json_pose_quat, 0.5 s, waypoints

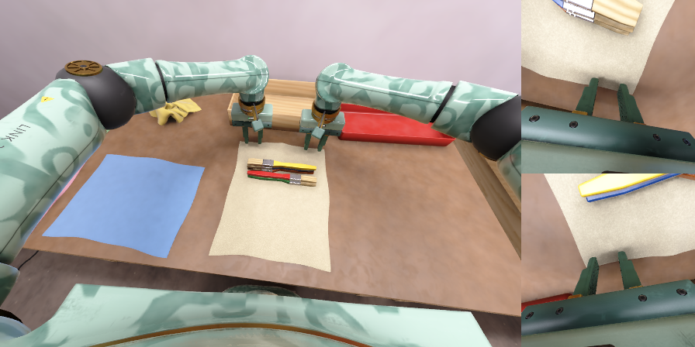R 571 -138 26, -2 -1 -100, 8 100 -1, 31. L 587 53 29, -2 1 -100, -1 100 1, 31. Base. Camera 170 4 479, 54 3 -84, 6 -100 0
{"right": {"position": [0.571, -0.138, 0.026], "rotation": [0.008, -0.043, -0.999, 0.006], "gripper": 0.031}, "left": {"position": [0.587, 0.053, 0.029], "rotation": [0.008, 0.007, -1.000, -0.003], "gripper": 0.031}, "base": [0.000, 0.000, 0.000]}

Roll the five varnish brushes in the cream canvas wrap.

{"right": {"position": [0.573, -0.139, 0.013], "rotation": [0.003, -0.036, -0.999, 0.005]}, "left": {"position": [0.587, 0.056, 0.015], "rotation": [0.006, 0.005, -1.000, -0.003]}}
